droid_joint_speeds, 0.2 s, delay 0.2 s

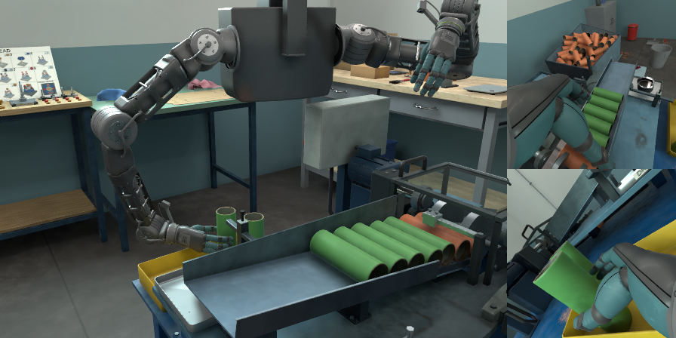R joints 19 59 -118 79 45 71 66, 101 -231 97, -17 97 -20, 99 17 -1, 73, tips 15 2 125, 21 91 126, 4 90 125, -12 91 121. L joints 55 68 -32 126 101 -76 29, 411 185 579, -25 -32 -91, -84 54 4, 96, tips 15 12 123, 21 -106 124, 4 -106 125, -13 -107 122. Torso joints 305. Base. Camera 1273 -561 739, -88 33 -33, 35 94 -1

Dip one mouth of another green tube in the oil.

[0.00, 0.00, 0.00, 0.00, 0.00, 0.00, 0.00, 0.29, 0.000, 0.000, 0.000, 0.000, 0.000, 0.000, 0.000, 0.000, 0.000, 0.000, -0.005, 0.000, 0.00, 0.00, 0.00, 0.00, 0.00, 0.00, 0.00, 0.00, 0.000, 0.000, 0.000, 0.000, 0.000, 0.000, 0.000, 0.000, 0.000, 0.000, 0.000, 0.000, 0.000, 0.000, 0.000, 0.00]
